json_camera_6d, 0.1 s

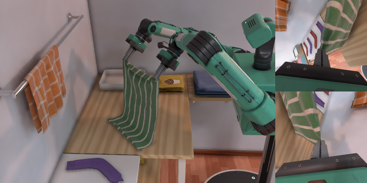R -61 -179 1603, -57 82 2, -61 -40 -68, 2. L 89 -70 1408, -57 82 2, 61 41 68, 2. Base. Camera 1807, -6 -86 -51
{"right": {"position": [-0.061, -0.179, 1.603], "rotation": [0.554, 0.398, -0.731, -0.609, -0.405, -0.682], "gripper": 0.002}, "left": {"position": [0.089, -0.070, 1.408], "rotation": [-0.554, -0.401, 0.730, 0.606, 0.408, 0.683], "gripper": 0.002}, "base": [0.000, 0.000, 0.000]}

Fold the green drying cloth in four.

{"right": {"position": [-0.040, -0.167, 1.627], "rotation": [0.554, 0.393, -0.734, -0.659, -0.332, -0.675], "gripper": 0.001}, "left": {"position": [0.111, -0.058, 1.430], "rotation": [-0.554, -0.403, 0.728, 0.654, 0.331, 0.680], "gripper": 0.002}, "base": [0.000, 0.000, 0.000]}
